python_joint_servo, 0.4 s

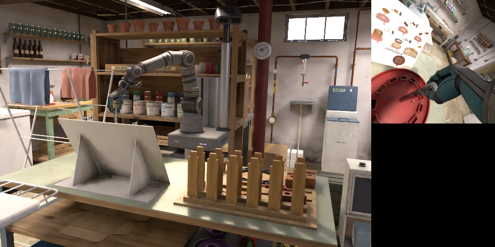R joints 4 7 -29 103 2 34 3, 466 -240 260, -1 1 -100, 81 -58 -1, 9, tips 12 29 103, 20 52 105, 5 50 105. Torso joints 584. Base. Camera 1756 636 461, -92 -36 -17, -37 93 1
arm.servo_j([0.067, 0.127, -0.511, 1.800, 0.041, 0.600, 0.046])
arm.gripper.move(0.009)
arm.move_thumb(0.012, 0.029, 0.103)
arm.move_index(0.020, 0.052, 0.105)
arm.move_middle(0.005, 0.050, 0.105)
torso.move(0.584)
base.move(0.000, 0.000, 0.000)

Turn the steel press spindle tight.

arm.servo_j([-0.219, 0.377, -0.675, 1.547, -0.422, 1.082, 1.366])
arm.gripper.move(0.000)
arm.move_thumb(0.014, 0.036, 0.102)
arm.move_index(0.019, 0.046, 0.103)
arm.move_middle(0.005, 0.044, 0.103)
